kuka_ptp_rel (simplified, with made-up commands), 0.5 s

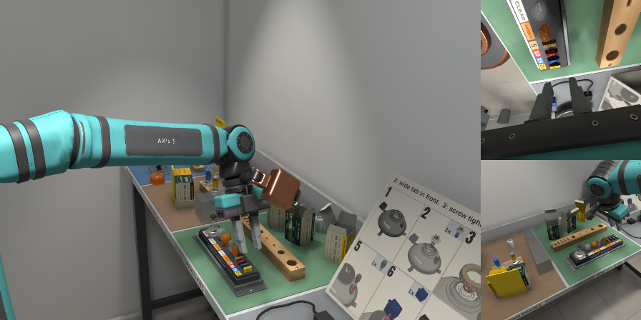R joints -28 -8 112 -24 83 108, 535 145 95, 10 -41 -91, 97 25 0, 26. Camera 287 -698 636, 24 90 -36, 97 -25 2

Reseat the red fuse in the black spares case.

PTP_REL {A1 0.51, A2 -0.09, A3 0.98, A4 0.12, A5 -1.00, A6 0.40}
